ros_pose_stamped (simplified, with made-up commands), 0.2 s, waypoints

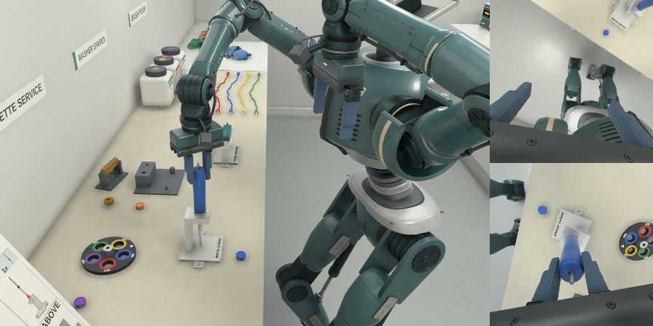R 467 11 222, 0 1 -100, 96 28 0, 30. L 239 193 421, -1 0 -100, 0 -100 0, 110. Base. Camera 589 880 752, -22 -84 -49, -97 25 1
right_pose: {position: {x: 0.4671, y: 0.0111, z: 0.2223}, orientation: {x: -0.598, y: -0.801, z: -0.003, w: 0.001}}
right_gripper: {position: 0.0302}
left_pose: {position: {x: 0.2392, y: 0.1929, z: 0.4206}, orientation: {x: 1.000, y: 0.000, z: -0.003, w: 0.001}}
left_gripper: {position: 0.1100}
base: {forward: 0.0000, left: 0.0000, turn_left: 0.000}

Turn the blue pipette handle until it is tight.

right_pose: {position: {x: 0.4662, y: 0.0111, z: 0.2223}, orientation: {x: -0.704, y: -0.710, z: 0.003, w: 0.001}}
right_gripper: {position: 0.0402}
left_pose: {position: {x: 0.2388, y: 0.1927, z: 0.4207}, orientation: {x: 1.000, y: 0.000, z: -0.003, w: 0.002}}
base: {forward: -0.0003, left: -0.0001, turn_left: 0.000}
